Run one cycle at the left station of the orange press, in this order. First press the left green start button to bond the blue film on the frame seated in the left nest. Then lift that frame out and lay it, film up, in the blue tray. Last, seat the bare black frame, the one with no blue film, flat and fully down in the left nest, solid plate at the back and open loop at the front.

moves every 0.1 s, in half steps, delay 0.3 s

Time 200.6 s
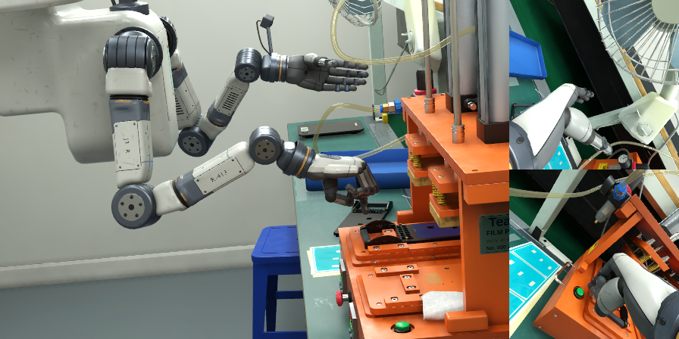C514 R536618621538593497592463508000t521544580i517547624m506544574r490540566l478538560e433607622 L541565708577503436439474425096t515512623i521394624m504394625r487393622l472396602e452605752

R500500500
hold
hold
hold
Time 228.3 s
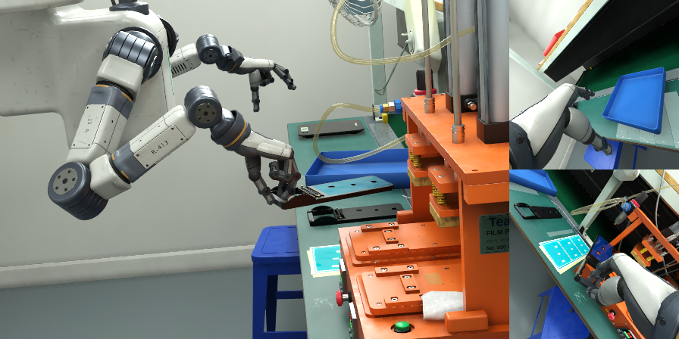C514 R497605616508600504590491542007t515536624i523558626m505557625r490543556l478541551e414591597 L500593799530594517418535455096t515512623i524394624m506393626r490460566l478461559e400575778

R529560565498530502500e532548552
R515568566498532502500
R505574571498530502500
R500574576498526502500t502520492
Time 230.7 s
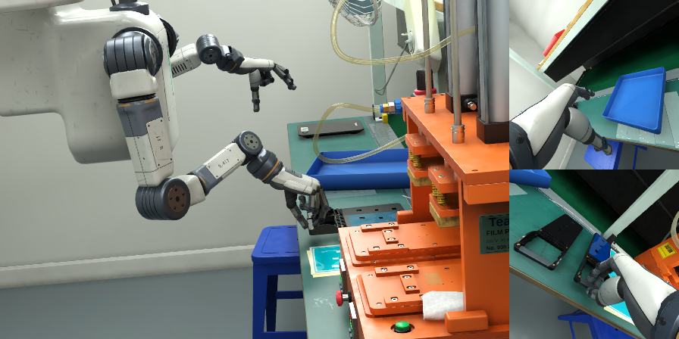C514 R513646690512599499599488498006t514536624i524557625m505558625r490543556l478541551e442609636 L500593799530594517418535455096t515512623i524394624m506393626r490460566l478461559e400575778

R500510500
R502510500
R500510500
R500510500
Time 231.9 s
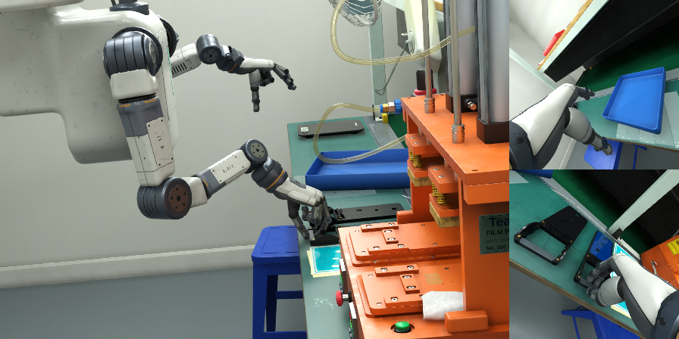C514 R513652690507600500600493498006t514536624i524557625m506557625r490543556l478541551e443609637 L500593799530594517418535455096t515512623i524394624m506393626r490460566l478461559e400575778

hold
hold
hold
Rt502512497i499494498m500494498
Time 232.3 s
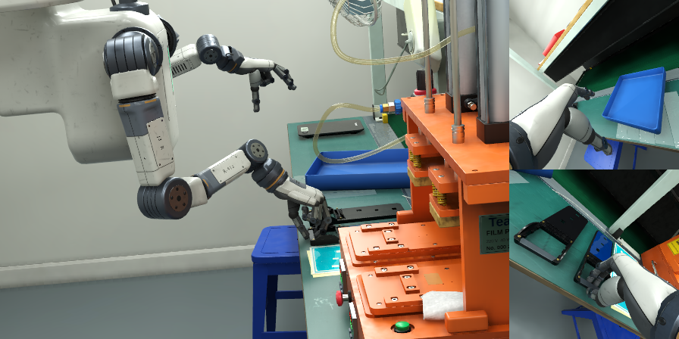C514 R513652690506600500600494498006t515536624i524557625m506557625r490543556l478541551e443609637 L500593799530594517418535454096t515512623i524394624m506393626r490460566l478461559e400575778

Rt500501500i500499500m500499500
Rt500498500i500502500m500502500
Rt500496500i500504500m500504500
Rt500496500i500504500m500504500
Rm500503500
Rt500497500i500502500
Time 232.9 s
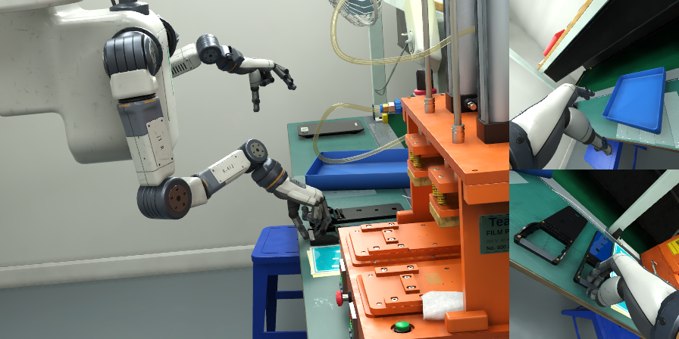C514 R513652690507600500600493498009t515534624i524558625m506559626r490543556l478541551e442609637 L500593799530594517418535455096t515512623i524394624m506393626r490460566l478461559e400575778

Rt500497500
hold
hold
Rt500498500
hold
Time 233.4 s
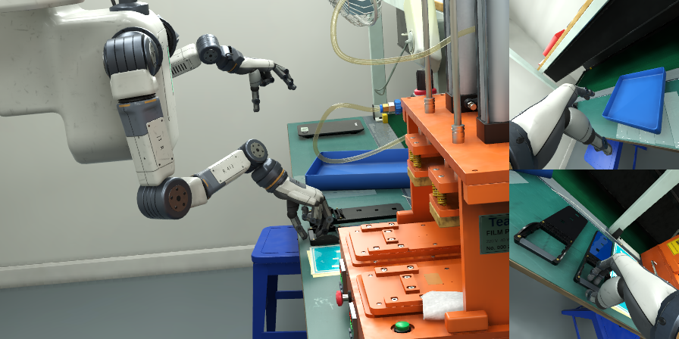C514 R513652690506600500600494498017t515530624i524563625m506563625r490543556l478541551e442609637 L500593799530594517418535455096t515512623i524394624m506393626r490460566l478461559e400575778

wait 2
Re510498490
Re533494474
R500500500e551488462
Rt500501500m500501500r500500501e559484460
Re560480466
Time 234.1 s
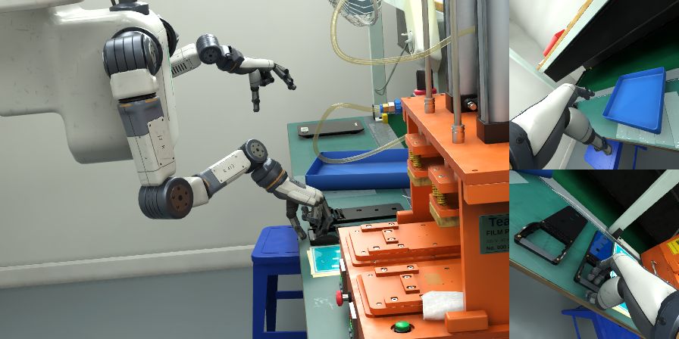C514 R513652690506600500600494498019t515529624i524563625m506563625r490543556l478541551e443609637 L500593799530594517418535455096t515512623i524394624m506393626r490460566l478461559e400575778

Re559476471
Re558472475
Re559468479
Re558466483
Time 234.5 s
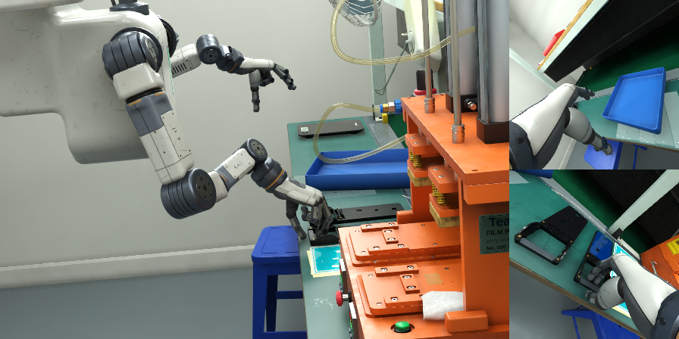C514 R513652690507600500600493498019t515529624i524563625m506564625r490542557l478541551e455606629 L500593799530594517418535454096t515512623i524394624m506393626r490460566l478461559e400575778

R502494498e553468488
R502472498500500500500e539474489
R499450504i500501500r500500502l500499503e519484494
R501442514505498495500e510492500
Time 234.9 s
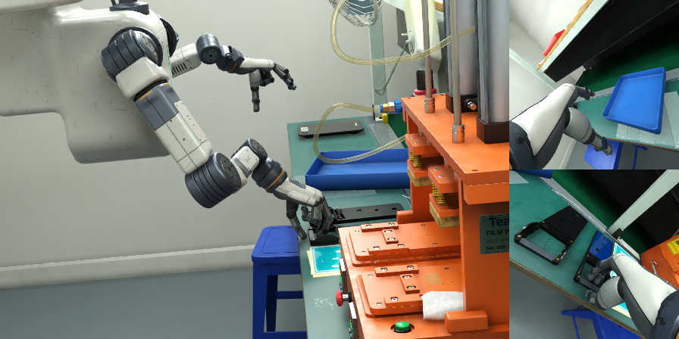C514 R513652690506600500600494498018t515530624i524563625m506564625r490543557l478541551e468599625 L500593799530594517418535455096t515512623i524394624m506393626r490460566l478461559e400575778

R502450528510498490500i499501500r500498506l501498504e508498507
R503474551517498484500t500500501r500499504l501499504e500506520
R504494573519496484500r500500503l501499504
R503508587510496490500r500500502l501500503
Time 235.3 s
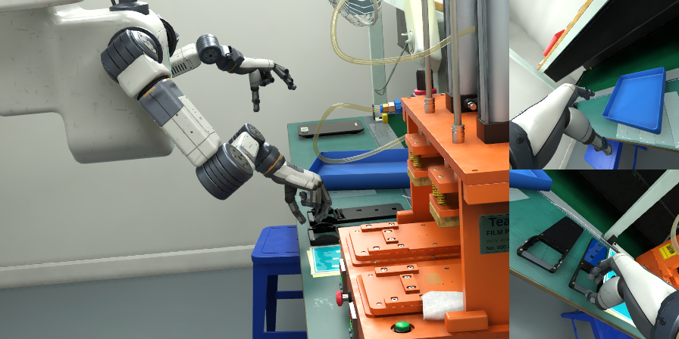C514 R513642692509600503600491498019t515530624i524563625m506564625r490542559l478540554e473595623 L500593799530594517418535455096t515512623i524394624m506393626r490460566l478461559e400575778

R502512594499496496500r500500502
R498512584489496505500l500500502e515492595
R496510566483498508500r500500501l500500501e519480586
R499506541485500507500r500499501
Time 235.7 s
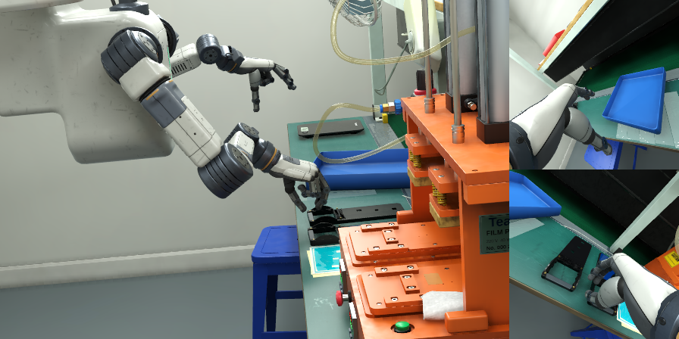C514 R514641709518598512598482499019t515530625i523564625m506564625r490541564l479539558e473597632 L500593799530594517418535455096t515512623i524394624m506393626r490460566l478461559e400575778

R499504523491500506500
R500500510497500503500r500499501
R500500502498500500500
hold
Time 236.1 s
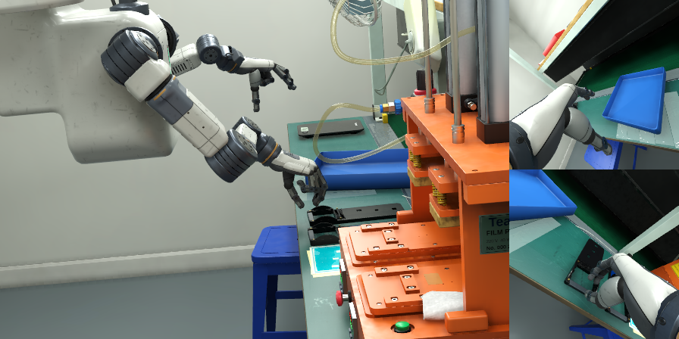C514 R514643721513599502599487502019t515530625i523564625m506564625r490541565l479539560e476595650 L500593799530594517418535455096t515512623i524394624m506393626r490460566l478461559e400575778

hold
R500500500
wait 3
R500504502501500504500
R501510504499500506500
R501512504500500508500
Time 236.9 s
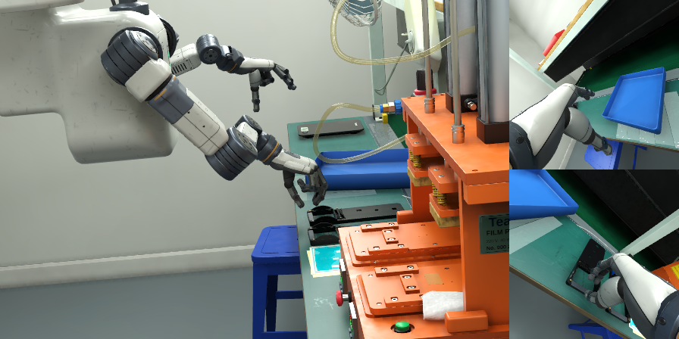C514 R514643721512599500599488502019t515530625i523564625m506564625r490540566l479539560e475594653 L500593799530594517418535455096t515512623i524394624m506393626r490460566l478461559e400575778

R501510504500500508500
R503510503500500508500
R503510503499500506500
R500510502499500504500
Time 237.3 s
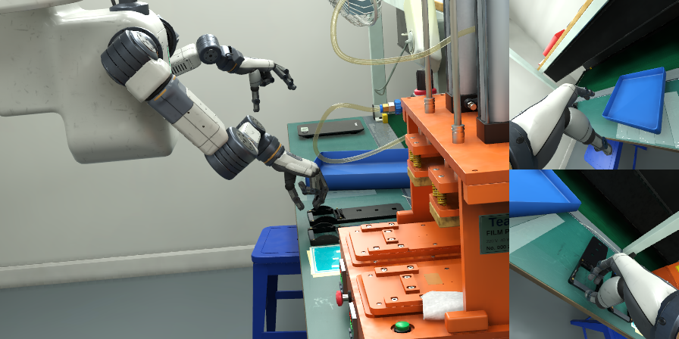C514 R514645722507600500600493502019t515530625i523564625m506564625r490540566l479539560e475594653 L500593799530594517418535455096t515512623i524394624m506393626r490460566l478461559e400575778

R500510500
R500510500
R500510500
R500510500
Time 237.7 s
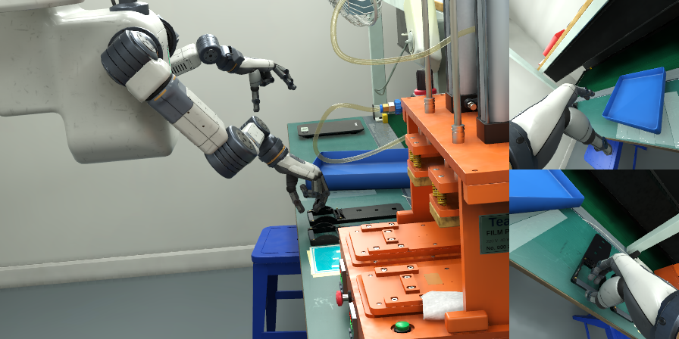C514 R514647723503600499600497502019t515530625i523564625m506564625r490540566l479539560e475594655 L500593799530594517418535455096t515512623i524394624m506393626r490460566l478461559e400575778

R500510500
R500510500
R500510500
R500512500
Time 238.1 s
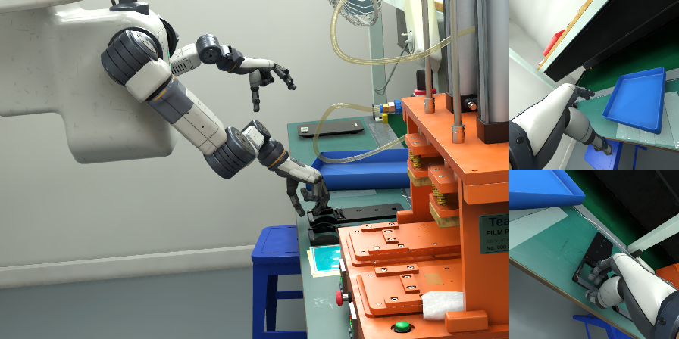C514 R514649723503600500600497502019t515530625i523564625m506564625r490540566l479539560e475594655 L500593799530594517418535455096t515512623i524394624m506393626r490460566l478461559e400575778

R500512500
R500510500
R500510500
R500500500
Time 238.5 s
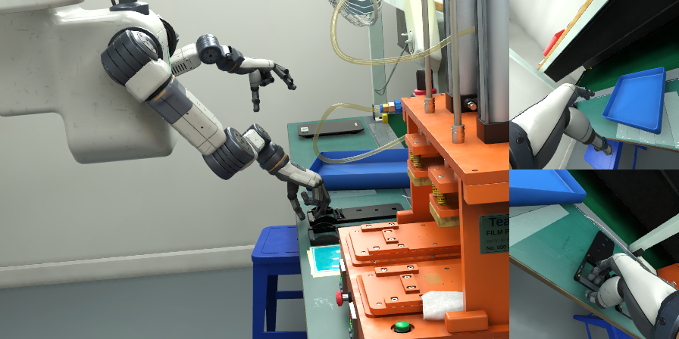C514 R514652723503600499600497502019t515530625i523564625m506564625r490540566l479539560e474595655 L500593799530594517418535455096t515512623i524394624m506393626r490460566l478461559e400575778

R500500498t502499500
hold
hold
hold
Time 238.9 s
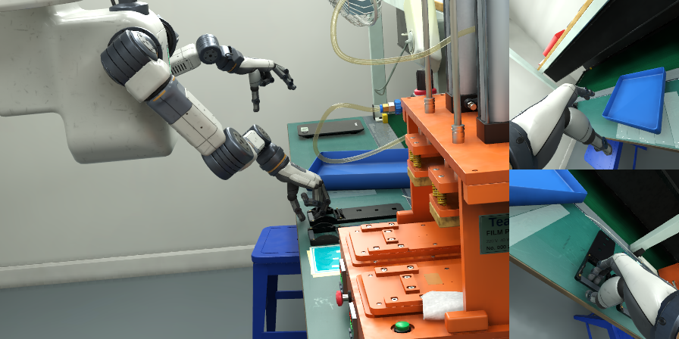C514 R514652723503600500600497502019t514530625i523564625m506564625r490540566l479539560e474595656 L500593799530594517418535455096t515512623i524394624m506393626r490460566l478461559e400575778

hold
Rt500505500i500496500m500495500
hold
Rt500506500i500495500m500495500
Rt500505500i500495500m500494500
Rt500503500i500495500m500497500
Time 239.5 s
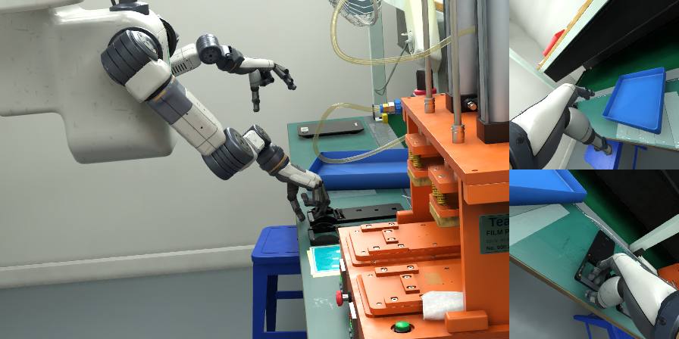C514 R514652723503600500600497502015t515531625i523562625m506562626r490540566l479539560e474595656 L500593799530594517418535455096t515512623i524394624m506393626r490460566l478461559e400575778

Rt500504499i500499500m500498499
Rt501512496i499496498m500495497r500500498l500500499
Rt502520492i498492496m500491495r500500497l501500497
Rt502522491i498490496m499489495r500500497
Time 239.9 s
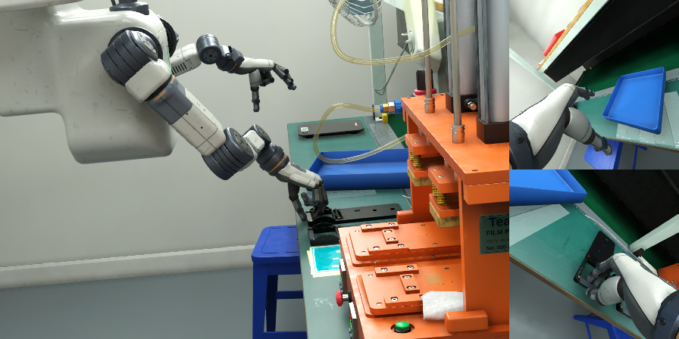C514 R514652723503600500600497502009t515534625i524558626m506558626r490540566l479539560e474595656 L500593799530594517418535455096t515512623i524394624m506393626r490460566l478461559e400575778

Ri498490496r500500497l501501497
Rt502521492m499489495r500500497
Rr500500497l500500498
Rr500500497l500500498
R500492500502500498500 Lt500490501i500513501m500511500
R498478500500500492500r500501497l500501498 Lt500488501i500514501m500512500
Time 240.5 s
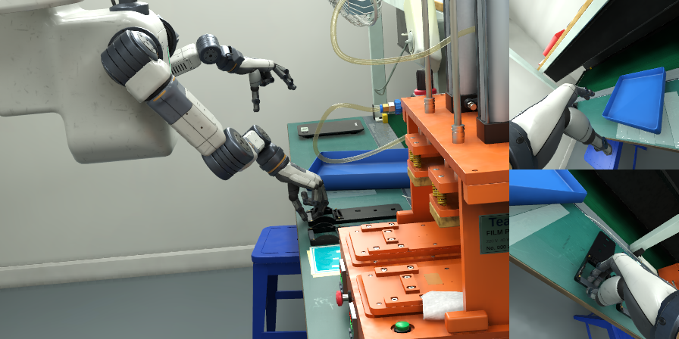C514 R514652723503600500600497502007t515536624i523558625m506557625r490540561l479540556e474595656 L500593799530594517418535455096t515512623i524394624m506393626r490460566l478461559e400575778

R496464493499498488500 Lt500486501i500512500m500511500
R497456478502496489500 Lt500488500i500511500m500511500
R496462454502492491500r500501499l500501498 Lt500488500i500512500m500512500
R493476422501486496500e513502403 Lt500488500i500512500m500512500
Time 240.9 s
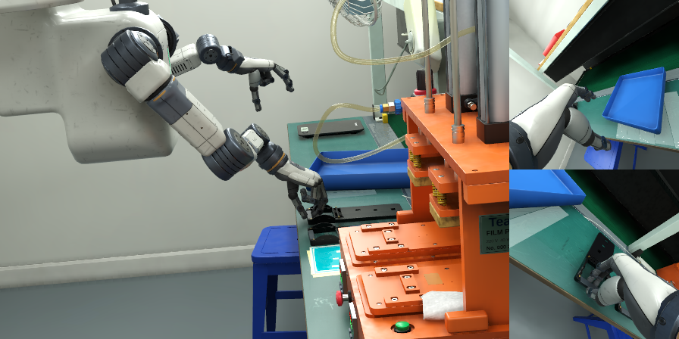C514 R514650723506600500600494502007t515536624i523558625m506557625r490540558l479540553e474595655 L500593799530594517418535455085t515504624i524406626m506402626r490460566l478461559e400575778

R490486400500482498500e510494377 Lt500489500i500512500m500512500
R491486393500480500500r500502499e503484372 Lt500490500i500512500m500512500
R488484390500480500500e492474369 Lt500491500i500512500m500513500
R487482394500480502500e483464375 Lt500491500i500506500m500512500
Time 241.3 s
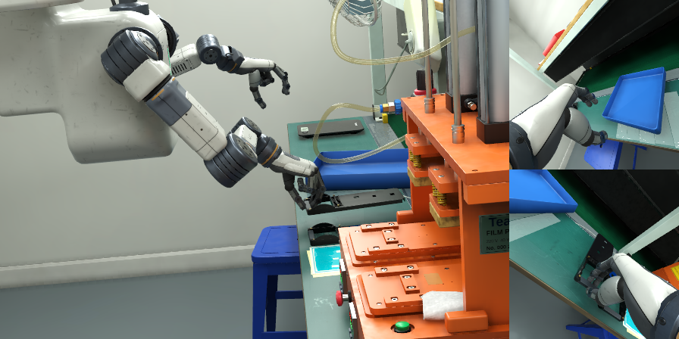C514 R513642713512599501599488509007t515536624i523558625m506557626r490541557l478541551e476596641 L500593799530594517418535455056t515489624i524420625m506416626r490460566l478461559e400575778

R487480392500482502500e475452377 Lt500491500i500505500m500506500
R487478392500484500500e468442382 Lt500496500i500502500m500504500
R485476395498484500500 Lt500500499
R485470395498486500500 Lt500496499i499503499m500503499r500500499l500500499
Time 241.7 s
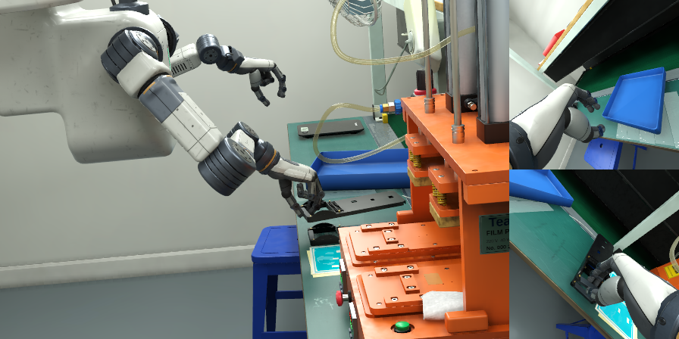C514 R510638690512599504596487523007t515536624i523558625m506557626r490543556l478541551e474590614 L500593799530594517418535455029t515477625i524434626m506432626r490460566l478461559e400575778

R483468395500488500500 Lt500498500i500501500m500500499r499500500l501500500
R481468396500488500500 Lr499500500
R479466396500490500500 Li500499500m500499500r500500501l500500501
R478464400500494500500 Li500499500
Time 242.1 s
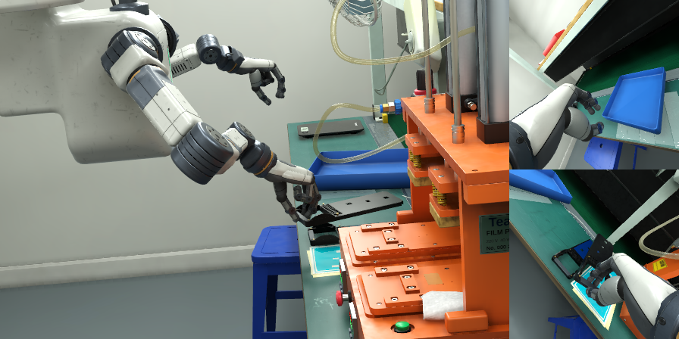C514 R507633667512599505593487535007t515536624i523558625m506557626r490543556l478541551e465576589 L500593799530594517418535455021t515472624i524436625m506436626r490460566l478461559e400575778

R478462398
R476462399502500500500
R474462399502506500500
R476464401500514500500
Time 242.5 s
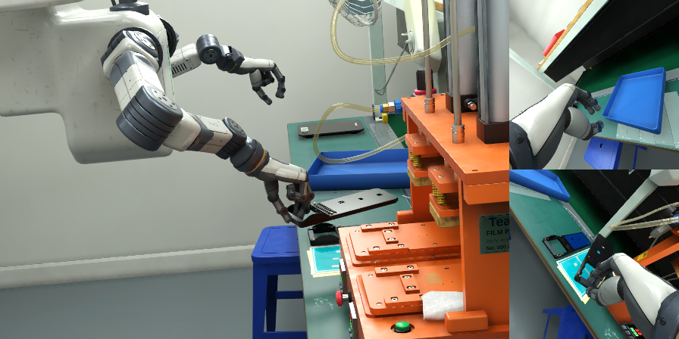C514 R502625645512599506590487541007t515536624i523558625m506557626r490543556l478541551e447556574 L500593799530594517418535455020t515471624i524436625m506436625r490460566l478461560e400575778

R486468399498522500500
R503478401498530502500
R529486408498534502500
R559494424498534500500
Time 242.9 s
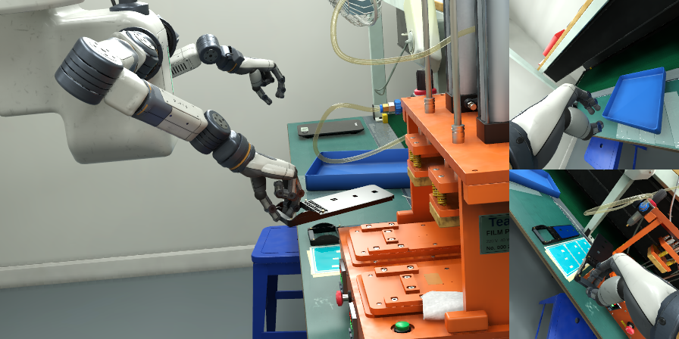C514 R497616623513599506592486537007t515536624i523558625m506557626r490543556l478541551e427535572 L500593799530594517418535455020t515471624i524436625m506436625r490460567l478461560e400575778

R584500447498530500500
R598502472498522498500
R604502489498516498500
R596500499498512498500
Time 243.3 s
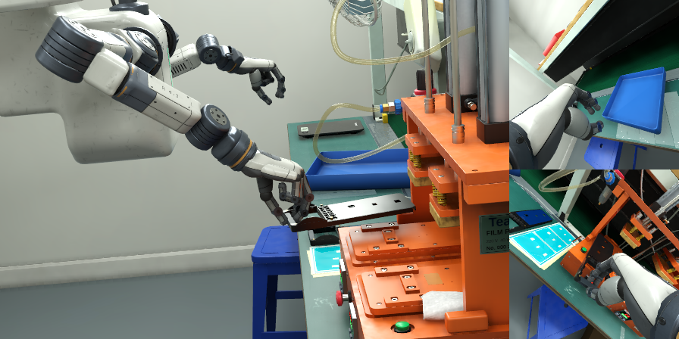C514 R503613603513599502598487515007t515536624i523558625m506557626r490543556l478541551e424529573 L500593799530594517418535455020t515471624i524436625m506436625r490460567l478461560e400575778

R580502503500508498500
R551506501500504498500
R528508498
hold
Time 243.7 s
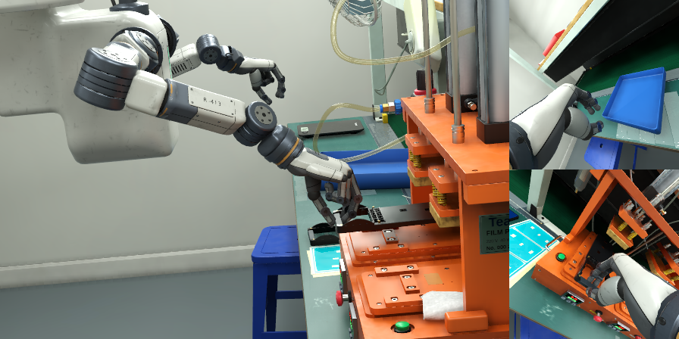C514 R524613599513599500599487502007t515536624i523558625m506557626r490543556l478541551e437543571 L500593799530594517418535455020t515471624i524436625m506436625r490460567l478461560e400575778

hold
hold
R500500500
hold
